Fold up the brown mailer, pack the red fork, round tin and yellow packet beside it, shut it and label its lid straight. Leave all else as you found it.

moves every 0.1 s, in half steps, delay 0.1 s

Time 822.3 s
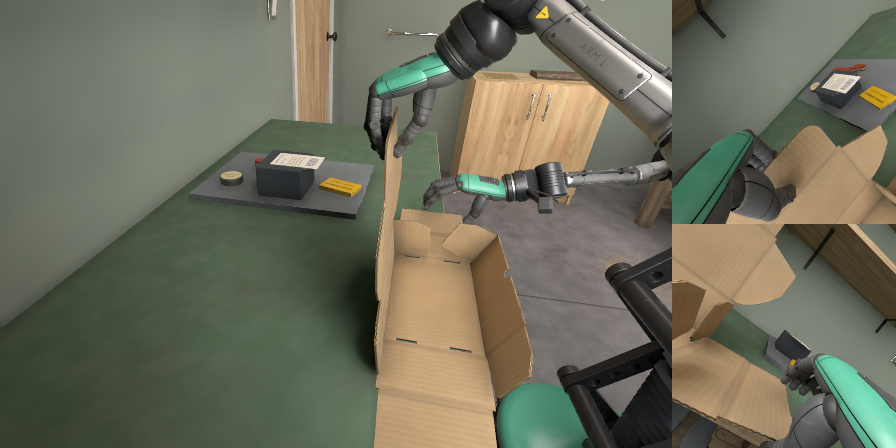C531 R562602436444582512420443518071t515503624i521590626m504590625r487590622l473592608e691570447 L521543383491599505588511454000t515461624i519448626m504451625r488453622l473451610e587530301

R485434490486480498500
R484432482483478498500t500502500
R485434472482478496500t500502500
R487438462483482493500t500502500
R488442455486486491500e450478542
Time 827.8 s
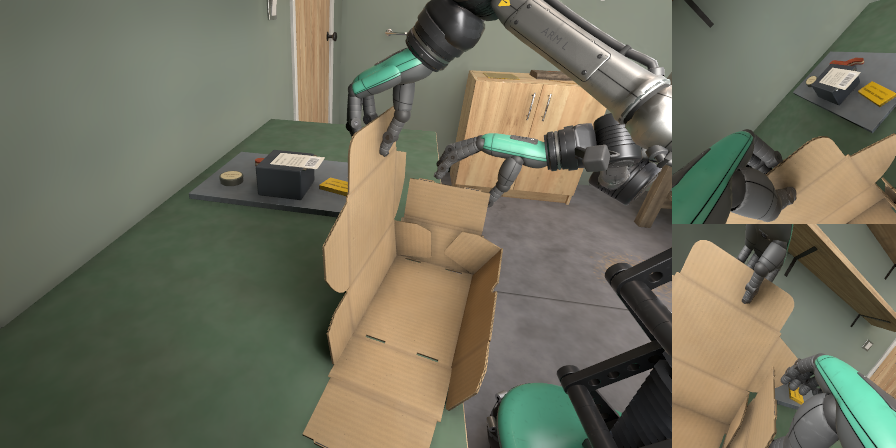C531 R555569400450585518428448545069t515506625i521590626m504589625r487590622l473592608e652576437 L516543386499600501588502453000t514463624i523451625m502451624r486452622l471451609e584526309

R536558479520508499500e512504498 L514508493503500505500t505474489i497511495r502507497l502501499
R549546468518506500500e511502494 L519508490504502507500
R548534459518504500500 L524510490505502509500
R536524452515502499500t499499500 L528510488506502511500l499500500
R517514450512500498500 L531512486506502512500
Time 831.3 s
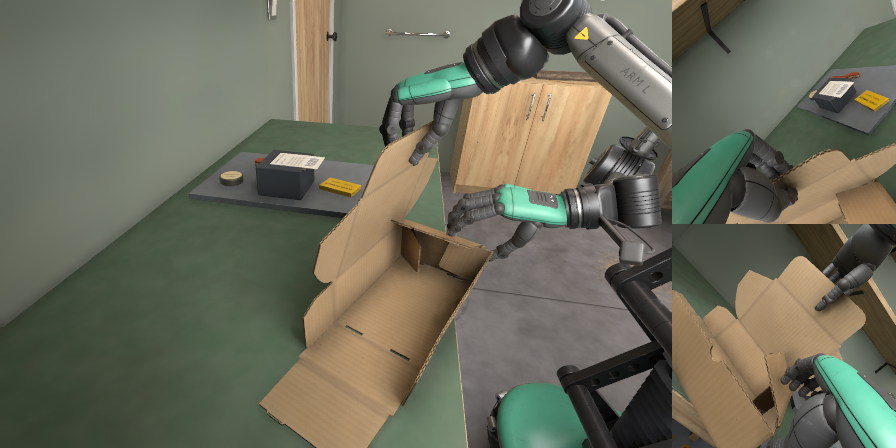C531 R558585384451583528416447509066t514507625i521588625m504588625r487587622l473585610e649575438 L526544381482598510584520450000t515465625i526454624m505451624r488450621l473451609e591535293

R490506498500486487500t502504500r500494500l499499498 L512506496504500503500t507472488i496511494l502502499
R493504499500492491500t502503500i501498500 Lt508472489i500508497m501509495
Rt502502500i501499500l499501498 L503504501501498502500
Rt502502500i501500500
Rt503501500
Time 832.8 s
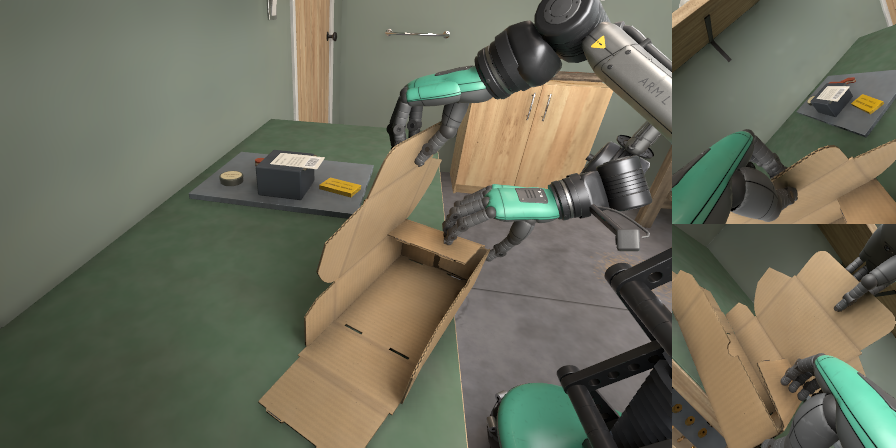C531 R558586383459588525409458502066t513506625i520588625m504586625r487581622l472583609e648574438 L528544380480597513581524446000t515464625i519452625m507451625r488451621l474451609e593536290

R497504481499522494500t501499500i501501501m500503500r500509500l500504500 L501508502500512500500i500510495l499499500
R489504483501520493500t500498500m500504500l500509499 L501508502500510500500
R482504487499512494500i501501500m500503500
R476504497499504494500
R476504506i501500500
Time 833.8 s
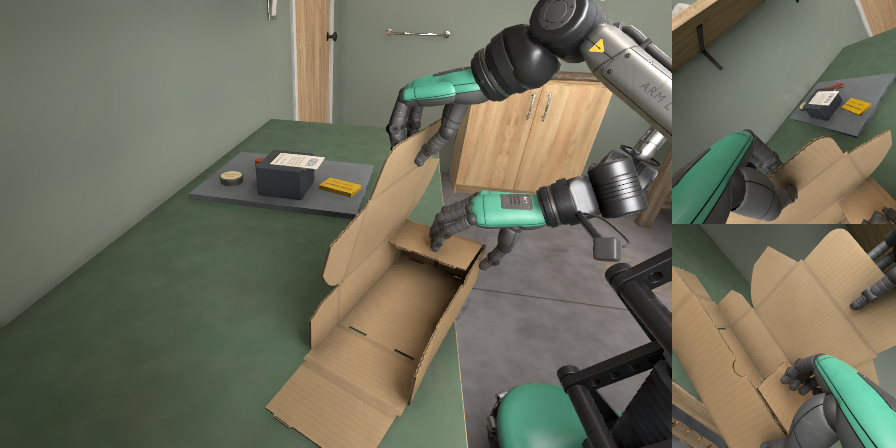C531 R553587380471591529407466516071t514503625i521589625m504589625r487590622l472592608e642574426 L528544380481597515576524439000t516463624i519450625m505451624r488452620l473450609e593536289

hold
R498504501501498493500
R498508501502496486500
R498512501502494478500e482492496 Lm500509495r500503498
R498516501504492473500t500502499i500499500
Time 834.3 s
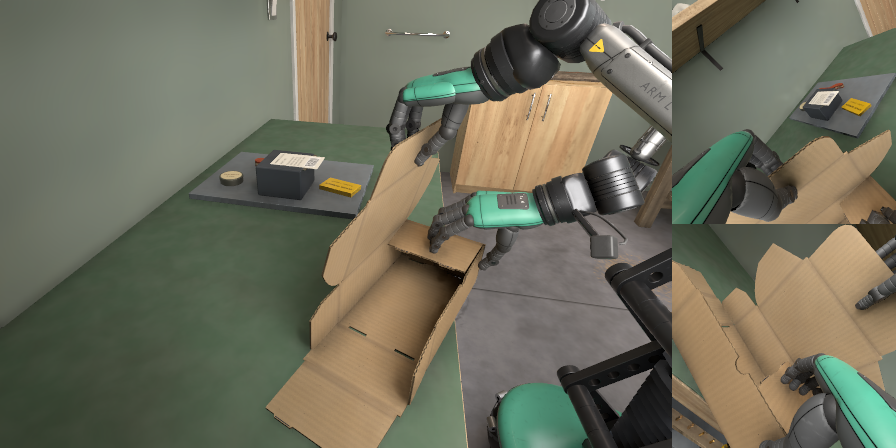C531 R553588380475592529406470514071t515504625i521590625m504589625r487590622l472592608e641573426 L528544380481597515576524439000t516463624i519450625m505451624r488452620l473450609e593536289

R498518501507492469500t500501500
R499522503507494469500t499500500
R505520504506492477500
R513518507506484486500t500499500m501498500
R520514512505472497500r500499500
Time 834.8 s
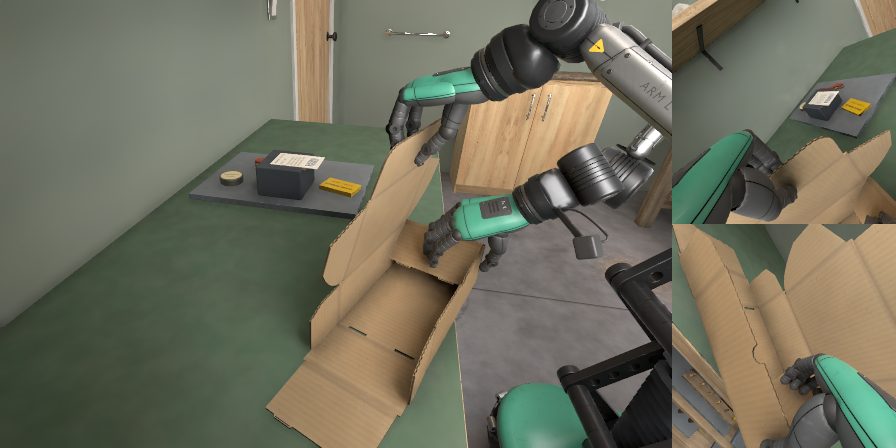C531 R554592380496594533400493507070t515505624i521589625m504591625r487591622l472592608e636571423 L528544380481597515575524439000t516463624i519450625m503451624r487452620l473450609e593536289

R522510516504462507500 Lt506474488r501503499
R519508519500456513500m500498500r500497500
R514506522498452514500
R504504525499450512500r500497500
R495504525500454509500m499497500
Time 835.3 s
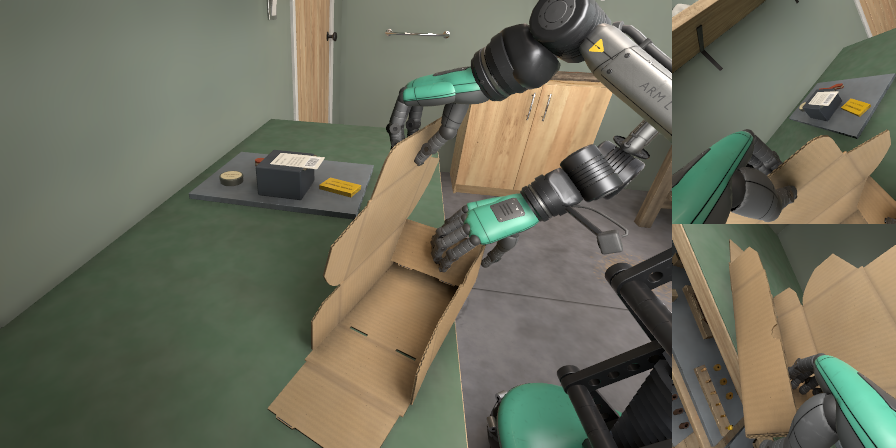C531 R557595384479592532405488472070t515504624i521589625m505591625r487591622l472592608e643573439 L528544380481597515575524439000t515462624i519450625m503451624r488452621l473450609e593536289

R489502522499462507500m499497500
R489502517498472505500
R493500513499484503500 Lt505474489i501512495
R497500506i499500500r500501500
hold
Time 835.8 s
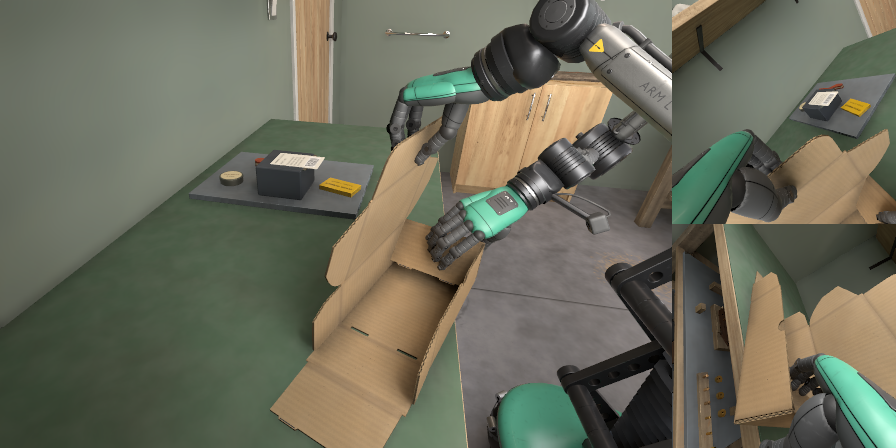C531 R555595388466591523418483445070t515504624i522589625m504589625r487588622l472592608e646569454 L528544380481597515575524439000t516462624i520450625m503451624r488452620l473450609e593536289

hold
R489502506501488502500t500503500i500497500r500497500l500494501
R481504510502474504500t500505500i500494500m500499500r500495500l500492501
R473504514502470504500t500505500i500499500m500501500r500495500l500493501
R473502514504472503500t500505500i500501500m500501500r500495500l500495500
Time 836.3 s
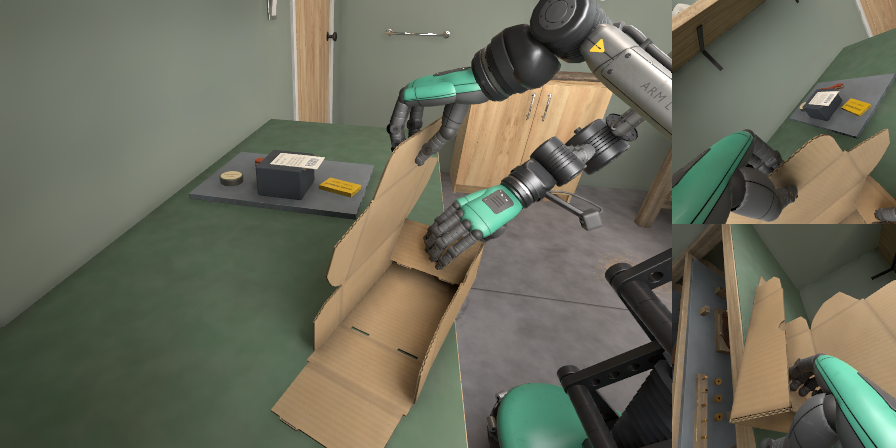C531 R554595389463590521422482440067t515506624i521588625m504588625r487588622l473588609e645567457 L528544380481597515576524439000t516463624i522450625m503451624r488452620l473450609e593536289

R475500513504476503500t500505500r500495500l500495500
R478500514502480504500t500504500r500495500l500496500
R480502513501482502500t500504500r500495500l500495500
R480500513501484502500t500504500r500495500l500495500
R479500511502486504500t500504500r500495500l500495500 Lt503474489r500502499
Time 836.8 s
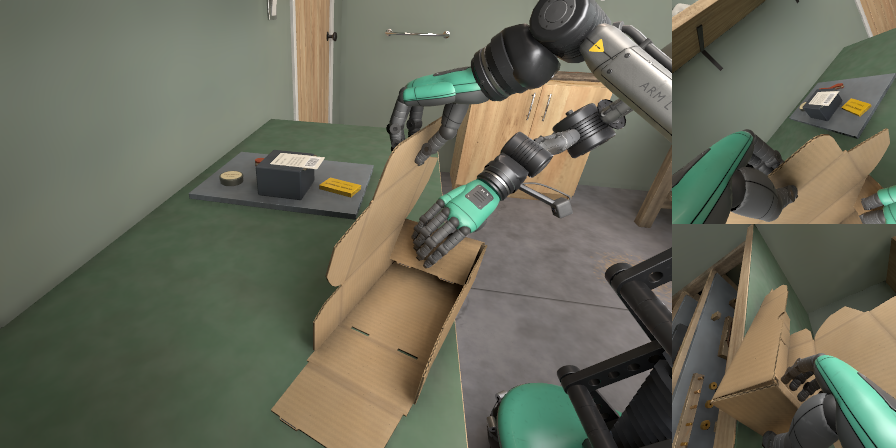C531 R547595392456589514439482423061t515513624i521589625m504589625r487579622l473578609e641560465 L528544380481597515576524439000t516463624i522450625m503451624r488452620l473450609e593536289

R481500510502486504500t500504500r500495500l500495500
R484502508503492501500t500503500r500495500l500495500
R490504507504498500500t499499500i500498500r500502500l500504501
R491504505504500500500t500506499i500494500m500498500r500510500l500513500
R493504504504500500500i500495500
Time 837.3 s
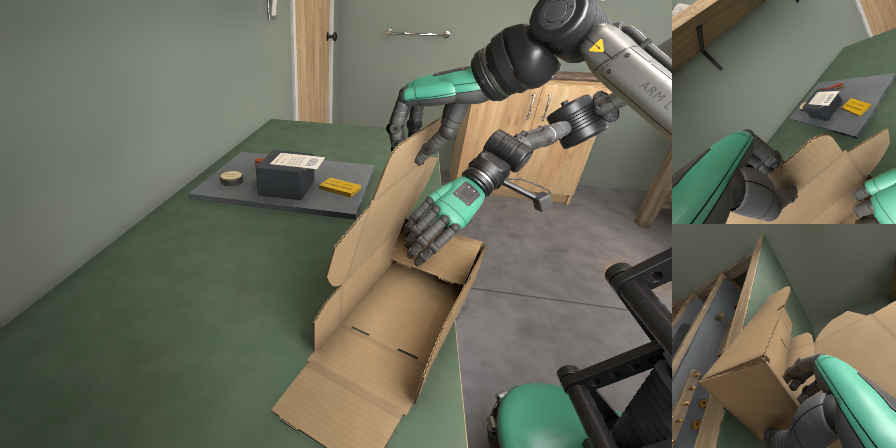C531 R543596395454588512447483417057t516517624i521589625m504589625r487573622l473572610e638557467 L528544380481597515576524439000t516463624i522450625m503451624r487452620l473450609e593536289

R496504505506500499500t500507499i500495500m500497500r500505500l500506499
R498506505t500508499i500495500m500497500r500499500
R498506505505502497500t500508499i500493500m500497500r500499500l500499500
R499508507505502497500t499508499i499493500m500497500r500498500
R501508506506500499500t500508499i499492500m500497500l500498500
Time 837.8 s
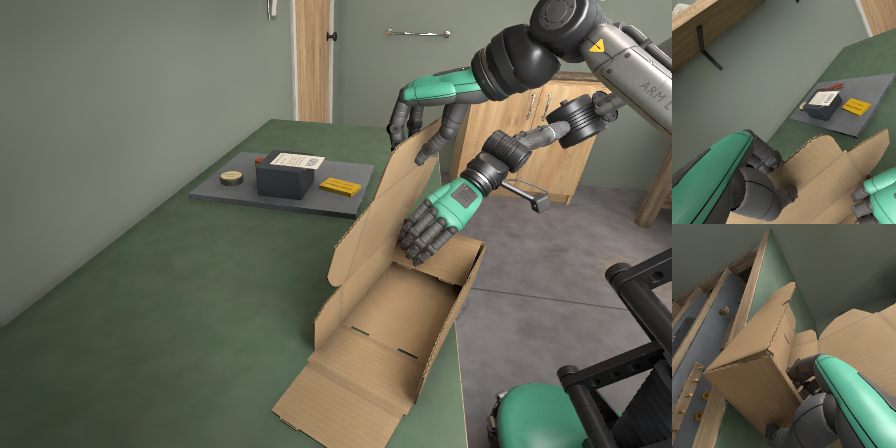C531 R542597396455588516447488416048t516522624i522585625m504585625r487581622l473584609e637556467 L528544380481597515576524439000t516463624i522450625m503451624r487452620l473450609e593536289

R501508506506500499500t500509499i499492500m500497500r500498500l500498500
R501508506505500497500t500509499i500491500m500497500r500498500l500497500
R501506506t501509498i500491499m500496499r500498500l500497500
R501506506504500498500t501510498i500491499m500496499r500497499l500497500 Lt502474489m502510494
R503506505505500497500t501511498i500491499m500495500l500497500
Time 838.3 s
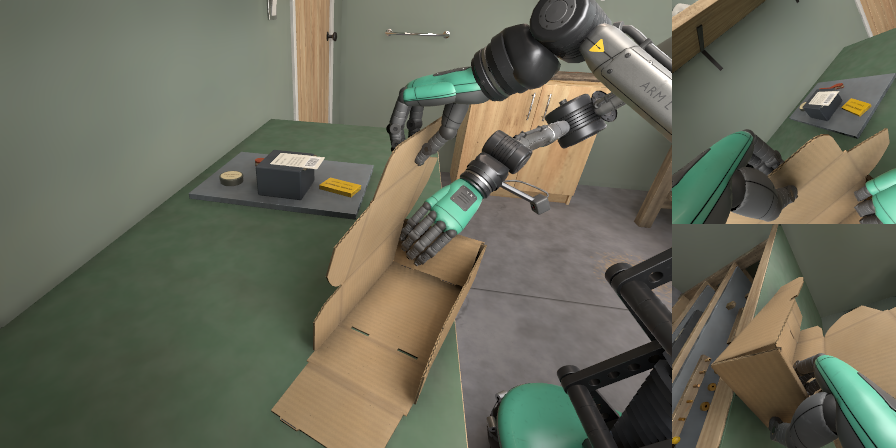C531 R543598398456587520446492416034t515530623i521579625m504580625r487578622l473580609e636556467 L528544380481597515576524439000t516463624i522450625m503451624r487452620l473450609e593536289

R503506505504500495500t501510498i500491499m500496500r500498500l500497500
R502504504504500495500t502510498i499490499m500496500r500498500l500496500
R502504504505500497500t502511497i499489498m500496499l500496500
R503506505t502511497i499488498m500496500r500498500
R503506505504500498500t502512496i500486497m500495499r500498500l500498500
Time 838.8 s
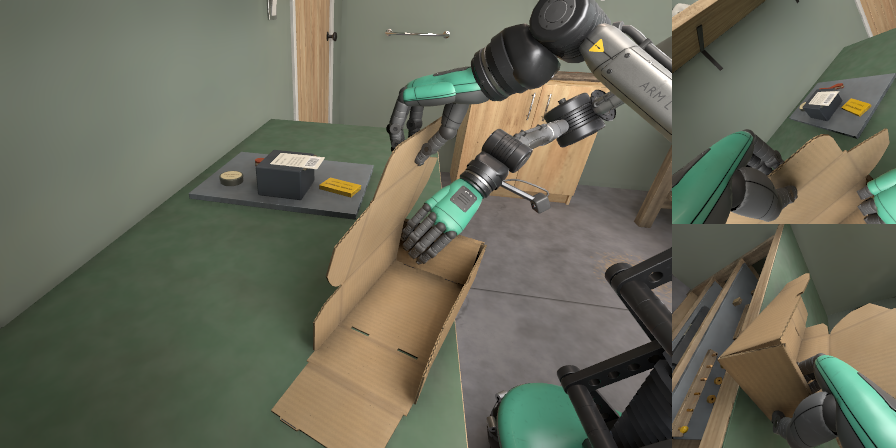C531 R543599399458588524446497416023t515536622i521575625m504574625r487575621l473575609e635556467 L528544380481597515576524439000t516463624i522450625m502452624r487452620l473450609e593536289

R503508505503500496500t503513495i500485497r500498500
Rt503514495i500484497m500494499r500497500l500498500
Ri500483497 Li497513494m503510494r501501500
Rt503515494i500483496r500497500
Rt504517493i500482495m501494498r500497500
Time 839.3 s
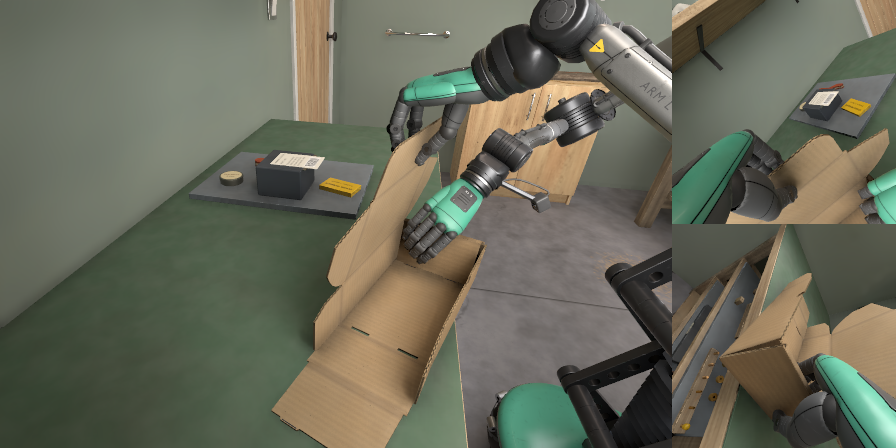C531 R544599399459588525446499416020t514538622i521574625m504573625r488571621l473572609e635555467 L529544380481597515576524439000t516463624i521450625m502452624r488452621l473450609e593536289

R501508506t504518493i500481495m501493498r500497500
hold
R503508505t504519492i500481495r500496499
Rt504520491i499480495m500493498
hold
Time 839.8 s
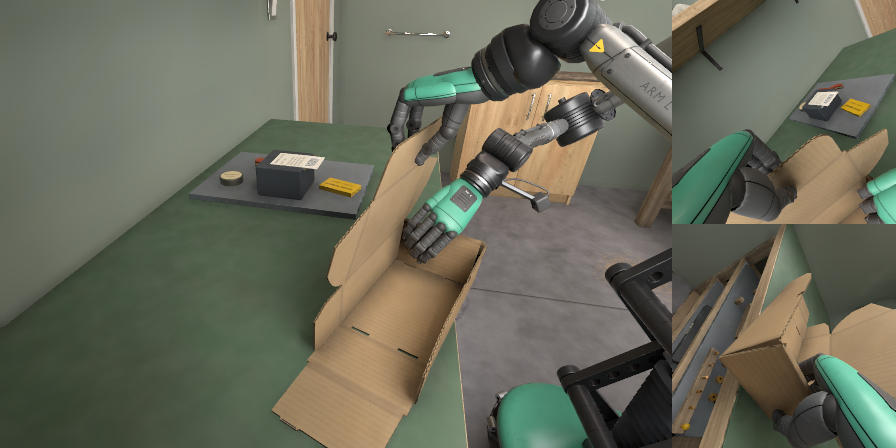C531 R544599399459588525446499416019t515538622i521573625m504572625r487570621l473571609e635555467 L529544380481597515575524439000t515462624i519450625m503451624r488452621l473450609e593536289

Rt504523490i500478494m500491497l499499500
hold
Rt505524489i500478494r501496499l500499500
Rt505525488i499479494m500492498r501496499l500498500
hold
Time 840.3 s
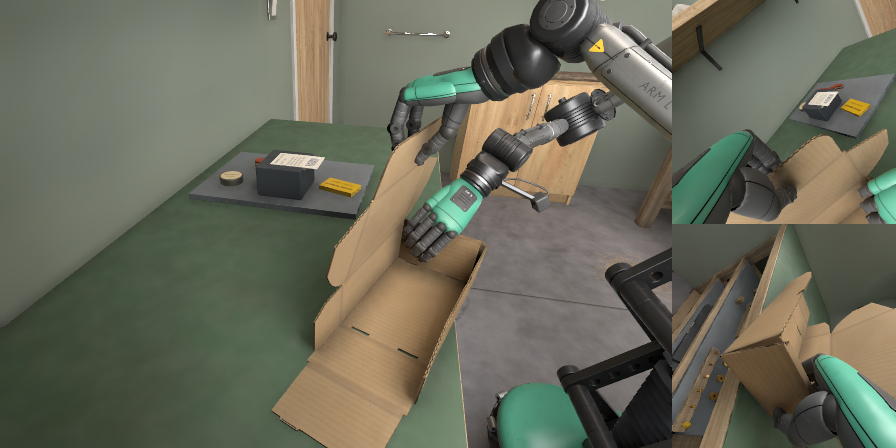C531 R544599400459588525446499416012t515541622i521568624m504568623r488567621l472570609e635555467 L529544380481597515575524439000t515462624i519450625m503451624r488452621l473450609e593536289

Rt504524488i499482494m500494498r500497500l500498500 Lt502474489m503511494
hold
hold
Rt505524488i500482494m501493498r500496499l500498500
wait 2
Lm503512493
hold
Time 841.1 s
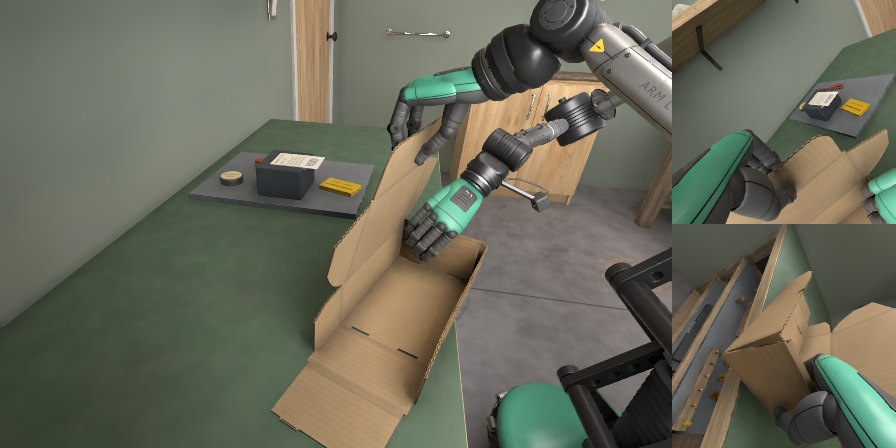C531 R544599400459588525446499416008t515542621i521565624m504565623r488565621l473566609e635555467 L529544380481597515576524439000t515462624i519450625m502451624r488452621l473450609e593536289

hold
Lm501511494r500501500
hold
R498508501503500501500t504519492i499486496m500496499
R498514501505500504500t503513496i499489497m500497500r500498499 Lm503512493
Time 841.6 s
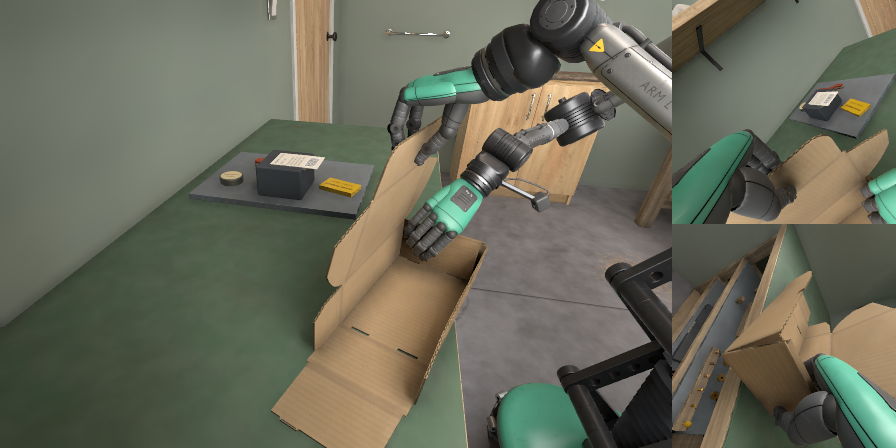C531 R544599400459588525446499416008t515542622i521565624m504565623r488565621l473566609e635555467 L529544380481597515576524439000t515462624i519450625m502451624r488452621l473450609e593536289

R496520502506500508500t503510497i500491498m500498500r500498500
R494526505506500508500t503508498i500492498m500499500r500499500
R492528506505502506500t503508497i500494498 Lm500511494r500502499
R495524507t502507498m500501500
R497522506t502507498i500495499
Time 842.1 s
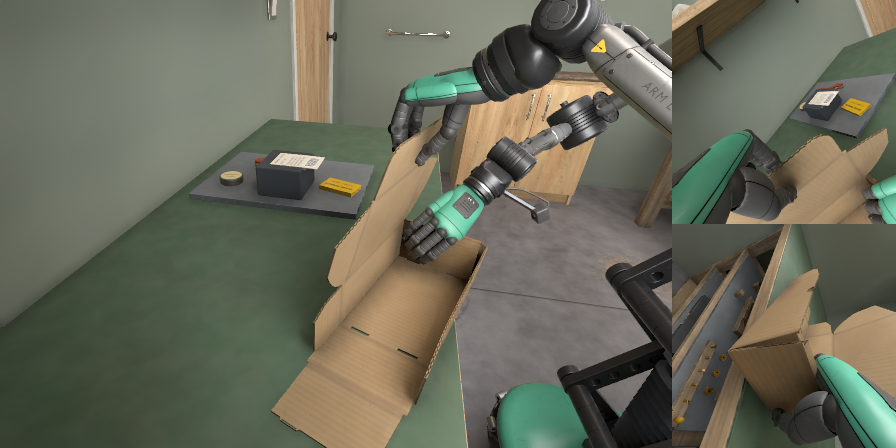C531 R543601400453584529446499416010t515540623i521564624m504565624r488564621l473566609e637557466 L529544380481597515576524439000t515462624i519450625m506451625r488452621l473450609e593536289

R497526506502500499500i500496499 Li501512495m497509495r500501500
R497528506l500499500
R498530505t501509497i500497500r500500501
Li497511496m499511494r500502499
R497532508
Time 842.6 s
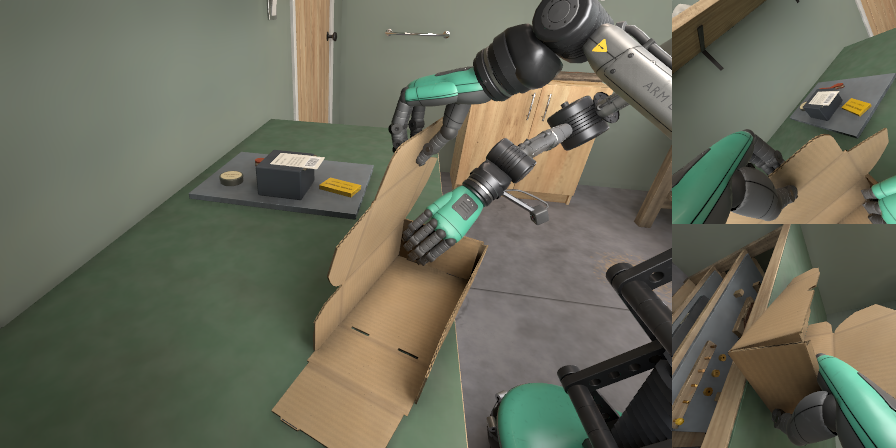C531 R543601400453584528446498416011t515539623i521565624m504566624r487565621l473566609e637557466 L529544380480597515576524439000t516463624i524450626m505451625r488452622l473450609e593536289

Rr500498500
Li497511495m498510494
hold
Rr500498499
hold
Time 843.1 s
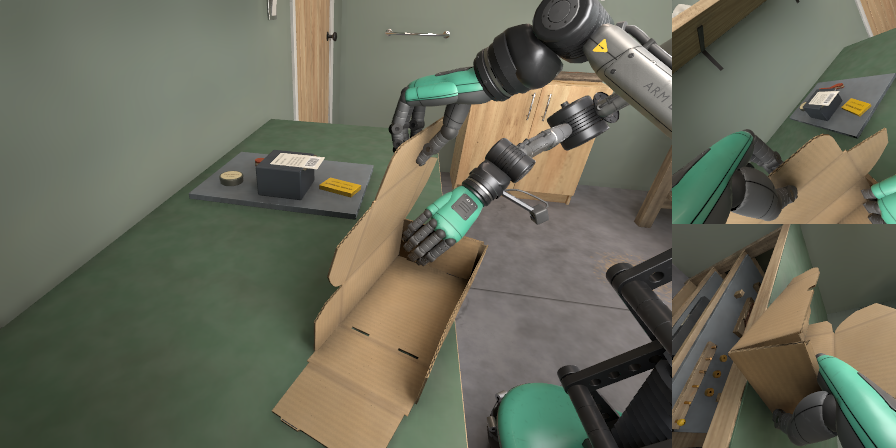C531 R543601400454584528446498416011t514539623i521565625m504566624r487564622l473566609e637557466 L529544380480597515576524439000t516462624i522450626m507451625r487452621l473450609e593536289

R497532508506500503500
R496534509508500507500
R494536510509500509500
R494536510510500511500 L494508501
R495538512510500511500t501509497
R495540512
